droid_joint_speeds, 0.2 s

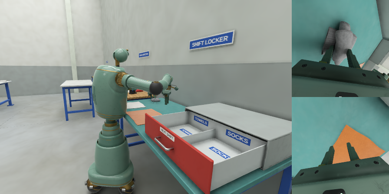R joints 78 68 -64 117 128 -123 -44, 430 -334 962, 0 0 -100, -73 -69 0, 40. L joints 63 29 -28 45 111 -104 42, 637 285 856, 14 -63 -76, 16 -75 65, 43. Torso joints 288. Base. Camera -241 -1339 1265, 41 89 -21, 91 -42 1

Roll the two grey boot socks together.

[0.00, -0.01, 0.00, -0.01, 0.00, -0.01, 0.01, 0.63, -0.01, 0.01, 0.00, 0.03, 0.01, -0.01, 0.02, 0.35, 0.000, 0.000, 0.000, 0.00]
